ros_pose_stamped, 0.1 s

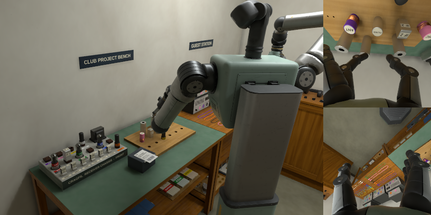R 416 -339 500, 0 0 -100, 0 100 0, 126, tips 0 -75 145, 23 74 147, 0 74 147, -23 74 147. L 653 292 160, 37 32 -87, -66 75 0, 43, tips 0 31 145, 23 -103 129, 0 -29 146, -23 -100 131. Base. Camera -843 501 845, 91 -14 -38, -14 -99 4
right_pose: {position: {x: 0.4161, y: -0.3392, z: 0.5002}, orientation: {x: 0.000, y: -1.000, z: 0.000, w: 0.001}}
right_gripper: {position: 0.1261}
right_thumb: {thumb_x: 0.0000, thumb_y: -0.0753, thumb_z: 0.1451}
right_index: {index_x: 0.0230, index_y: 0.0736, index_z: 0.1467}
right_middle: {middle_x: 0.0000, middle_y: 0.0736, middle_z: 0.1467}
right_ring: {ring_x: -0.0230, ring_y: 0.0736, ring_z: 0.1467}
left_pose: {position: {x: 0.6528, y: 0.2922, z: 0.1596}, orientation: {x: -0.342, y: 0.905, z: 0.089, w: 0.237}}
left_gripper: {position: 0.0429}
left_thumb: {thumb_x: 0.0000, thumb_y: 0.0313, thumb_z: 0.1451}
left_index: {index_x: 0.0230, index_y: -0.1025, index_z: 0.1293}
left_middle: {middle_x: 0.0000, middle_y: -0.0293, middle_z: 0.1465}
left_ring: {ring_x: -0.0230, ring_y: -0.1001, ring_z: 0.1314}
base: {forward: 0.0000, left: 0.0000, turn_left: 0.000}

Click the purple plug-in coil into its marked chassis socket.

right_pose: {position: {x: 0.4160, y: -0.3392, z: 0.5002}, orientation: {x: 0.000, y: -1.000, z: -0.001, w: 0.000}}
left_pose: {position: {x: 0.6804, y: 0.2488, z: 0.1447}, orientation: {x: -0.342, y: 0.904, z: 0.086, w: 0.242}}
left_gripper: {position: 0.0435}
left_thumb: {thumb_x: 0.0000, thumb_y: 0.0317, thumb_z: 0.1451}
left_index: {index_x: 0.0230, index_y: -0.1024, index_z: 0.1293}
left_middle: {middle_x: 0.0000, middle_y: -0.0297, middle_z: 0.1465}
left_ring: {ring_x: -0.0230, ring_y: -0.1032, ring_z: 0.1284}
base: {forward: 0.0000, left: -0.0001, turn_left: 0.000}
